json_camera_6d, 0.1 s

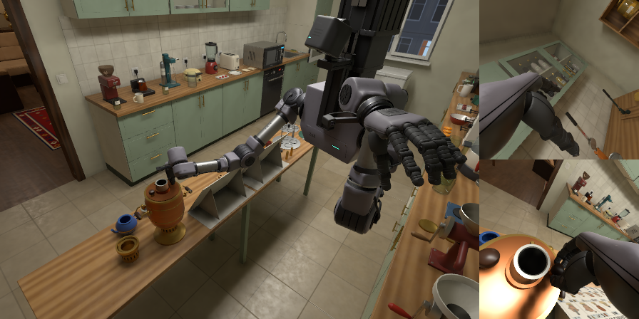R -327 101 1248, -3 83 55, -46 -50 73, 22, tips 15 31 124, 22 69 125, 5 68 125, -12 43 56, -28 40 51. L 263 34 416, 14 97 -20, 9 19 98, 96, tips 15 12 123, 26 -105 124, 5 -106 125, -16 -106 122, -40 -102 103. Base. Camera 1117, 4 -83 -55
{"right": {"position": [-0.327, 0.101, 1.248], "rotation": [-0.886, 0.231, -0.403, -0.463, -0.502, 0.731], "gripper": 0.022, "thumb": [0.015, 0.031, 0.124], "index": [0.022, 0.069, 0.125], "middle": [0.005, 0.068, 0.125], "ring": [-0.012, 0.043, 0.056], "little": [-0.028, 0.040, 0.051]}, "left": {"position": [0.263, 0.034, 0.416], "rotation": [-0.986, 0.156, 0.057, 0.086, 0.186, 0.979], "gripper": 0.096, "thumb": [0.015, 0.012, 0.123], "index": [0.026, -0.105, 0.124], "middle": [0.005, -0.106, 0.125], "ring": [-0.016, -0.106, 0.122], "little": [-0.040, -0.102, 0.103]}, "base": [0.000, 0.000, 0.000]}

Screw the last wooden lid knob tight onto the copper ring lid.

{"right": {"position": [-0.326, 0.101, 1.248], "rotation": [-0.634, 0.410, -0.655, -0.772, -0.372, 0.515], "gripper": 0.026, "thumb": [0.015, 0.029, 0.124], "index": [0.022, 0.071, 0.125], "middle": [0.005, 0.071, 0.125], "ring": [-0.012, 0.042, 0.056], "little": [-0.027, 0.040, 0.051]}, "left": {"position": [0.263, 0.034, 0.416], "rotation": [-0.986, 0.156, 0.057, 0.086, 0.187, 0.979], "gripper": 0.096, "thumb": [0.015, 0.012, 0.123], "index": [0.026, -0.105, 0.124], "middle": [0.005, -0.106, 0.125], "ring": [-0.016, -0.106, 0.122], "little": [-0.040, -0.102, 0.103]}, "base": [0.000, 0.000, 0.000]}
